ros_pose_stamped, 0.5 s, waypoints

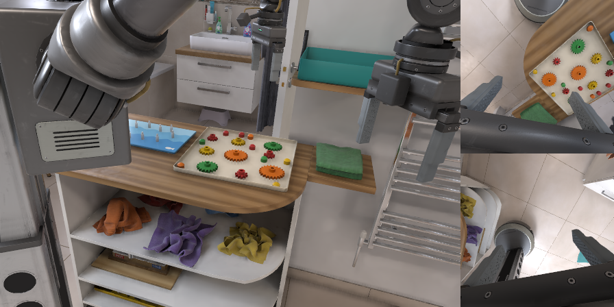R 475 -439 414, 0 0 -100, 0 -100 0, 110. L 518 75 406, 0 0 -100, 0 100 0, 110. Base. Camera 88 -763 619, 34 83 -45, 93 -35 6
right_pose: {position: {x: 0.4750, y: -0.4387, z: 0.4140}, orientation: {x: -1.000, y: 0.000, z: 0.000, w: 0.001}}
right_gripper: {position: 0.1100}
left_pose: {position: {x: 0.5184, y: 0.0754, z: 0.4062}, orientation: {x: 0.000, y: -1.000, z: -0.001, w: 0.001}}
left_gripper: {position: 0.1100}
base: {forward: 0.0000, left: 0.0000, turn_left: 0.000}

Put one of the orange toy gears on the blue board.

right_pose: {position: {x: 0.4764, y: -0.4370, z: 0.4134}, orientation: {x: -1.000, y: 0.000, z: 0.000, w: 0.000}}
left_pose: {position: {x: 0.5178, y: 0.0780, z: 0.4063}, orientation: {x: 0.000, y: -1.000, z: 0.000, w: 0.000}}
base: {forward: 0.0048, left: -0.0002, turn_left: -0.076}
